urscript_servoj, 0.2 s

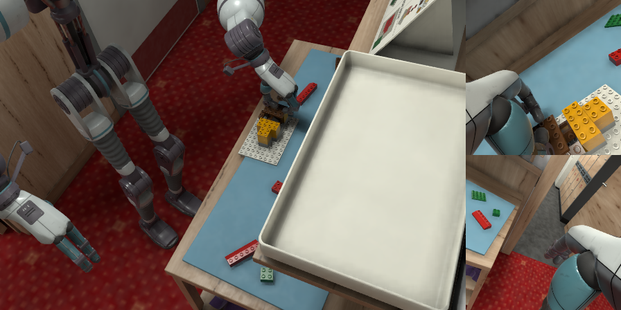R joints -32 66 31 136 49 -63 34, 427 -436 247, 0 1 -100, 100 1 0, 119, tips 21 -14 152, 30 130 154, 6 130 155. L joints 15 51 -35 126 14 -75 60, 506 253 83, 1 0 -100, -99 -15 0, 3, tips 25 -43 130, 26 -78 138, 8 -54 82. Torso joints 566. Base. Camera 1048 -470 1096, -44 40 -80, 78 62 -12
servoj([-0.5652, 1.1507, 0.5361, 2.3698, 0.8638, -1.1034, 0.5930]) # right
rq_move(0) # right
set_thumb([0.021, -0.014, 0.152]) # right
set_index([0.030, 0.130, 0.154]) # right
set_middle([0.006, 0.130, 0.155]) # right
servoj([0.2604, 0.8953, -0.6102, 2.1978, 0.2394, -1.3138, 1.0523]) # left
rq_move(249) # left
set_thumb([0.025, -0.043, 0.130]) # left
set_index([0.026, -0.078, 0.138]) # left
set_middle([0.008, -0.054, 0.082]) # left
set_torso([0.566])
set_base([0.000, 0.000, 0.0000])

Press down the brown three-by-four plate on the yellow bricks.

servoj([-0.5650, 1.1497, 0.5384, 2.3703, 0.8645, -1.1035, 0.5922]) # right
set_thumb([0.021, -0.013, 0.152]) # right
servoj([0.2684, 0.8932, -0.6123, 2.1901, 0.2632, -1.3219, 1.0421]) # left
rq_move(239) # left
set_thumb([0.024, -0.036, 0.132]) # left
set_index([0.026, -0.081, 0.135]) # left
set_middle([0.008, -0.054, 0.086]) # left
